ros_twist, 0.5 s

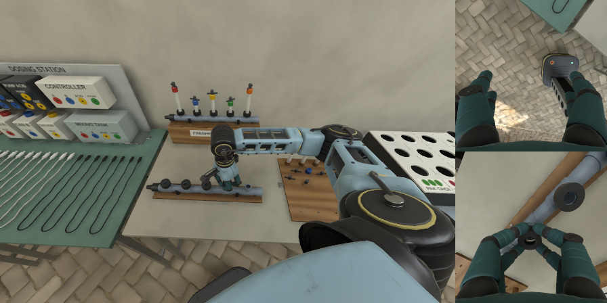R 394 -188 884, 0 -5 -100, 98 19 -1, 4, tips 20 -10 129, 19 10 129, -19 14 131, -19 -18 131. L 328 376 1068, 0 0 -100, 0 -100 0, 112, tips 19 66 131, 19 -66 131, -19 -66 131, -19 66 131. Base. Head -29 47. Camera 122 -38 1389, 59 -34 -73, -49 -87 0

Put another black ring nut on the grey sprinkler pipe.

right_twist: {linear: {x: 0.001, y: 0.000, z: -0.008}, angular: {x: 0.00, y: 0.00, z: 0.00}}
right_gripper: {position: 0.000}
right_thumb: {thumb_x: 0.000, thumb_y: 0.000, thumb_z: 0.000}
right_index: {index_x: 0.000, index_y: 0.000, index_z: 0.000}
right_middle: {middle_x: 0.000, middle_y: 0.000, middle_z: 0.000}
right_ring: {ring_x: 0.000, ring_y: 0.000, ring_z: 0.000}
left_twist: {linear: {x: 0.000, y: 0.000, z: 0.000}, angular: {x: 0.00, y: 0.00, z: 0.00}}
left_gripper: {position: 0.112}
left_thumb: {thumb_x: 0.000, thumb_y: 0.000, thumb_z: 0.000}
left_index: {index_x: 0.000, index_y: 0.000, index_z: 0.000}
left_middle: {middle_x: 0.000, middle_y: 0.000, middle_z: 0.000}
left_ring: {ring_x: 0.000, ring_y: 0.000, ring_z: 0.000}
cmd_vel: {linear: {x: 0.000, y: 0.000}, angular: {z: 0.000}}
head: {pan: 0.00, tilt: 0.00}
